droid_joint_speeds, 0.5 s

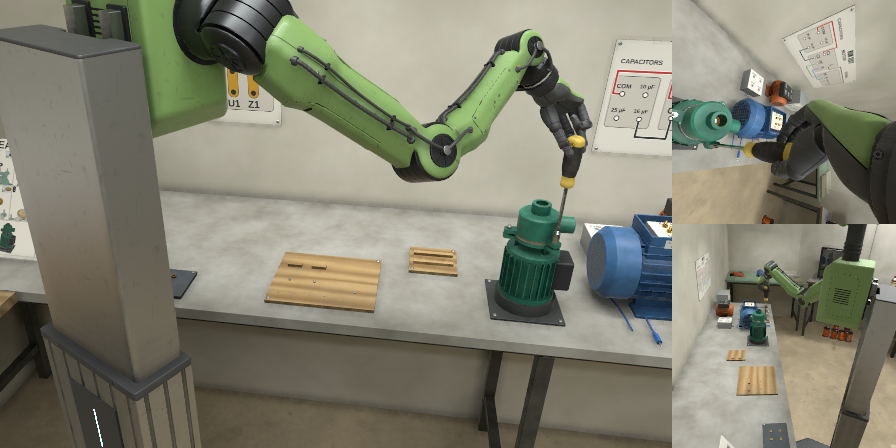R joints 40 31 80 -86 -20, 608 -492 385, -15 -56 -82, 99 -11 -10, 27, tips 15 25 125, 24 68 125, 7 66 126, -10 40 66. Torso joints 923. Base. Camera -530 -760 767, 72 52 -46, 60 -80 2

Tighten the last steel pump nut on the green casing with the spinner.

[0.33, 0.03, -0.49, -0.27, 1.26, 0.91, 0.005, 0.040, -0.012, -0.002, -0.020, -0.005, -0.002, -0.013, -0.006, 0.000, 0.001, -0.009, 0.000, 0.000, 0.000, 0.000]
